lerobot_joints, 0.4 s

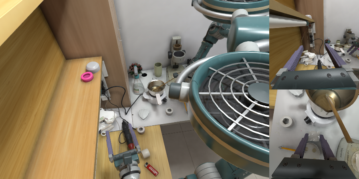R joints 69 58 -129 97 12 -20 -102, 335 -258 37, 44 19 -88, 39 -92 0, 41. L joints 30 25 11 55 105 -78 91, 480 208 291, 56 -83 0, -83 -56 0, 80. Torso joints 617. Camera 250 494 852, 30 -64 -70, -94 -31 -12
{"right_j1.pos": 69.2, "right_j2.pos": 58.3, "right_j3.pos": -128.9, "right_j4.pos": 97.0, "right_j5.pos": 12.5, "right_j6.pos": -20.2, "right_j7.pos": -101.7, "right_grip.pos": 52, "left_j1.pos": 30.2, "left_j2.pos": 25.2, "left_j3.pos": 10.8, "left_j4.pos": 54.8, "left_j5.pos": 105.3, "left_j6.pos": -78.2, "left_j7.pos": 90.5, "left_grip.pos": 100, "t1.pos": 617.4}

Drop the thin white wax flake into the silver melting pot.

{"right_j1.pos": 74.9, "right_j2.pos": 68.7, "right_j3.pos": -123.3, "right_j4.pos": 121.5, "right_j5.pos": 17.4, "right_j6.pos": -39.6, "right_j7.pos": -104.2, "right_grip.pos": 49, "left_j1.pos": 30.2, "left_j2.pos": 25.2, "left_j3.pos": 10.8, "left_j4.pos": 54.8, "left_j5.pos": 105.3, "left_j6.pos": -78.2, "left_j7.pos": 90.6, "left_grip.pos": 100, "t1.pos": 617.2}
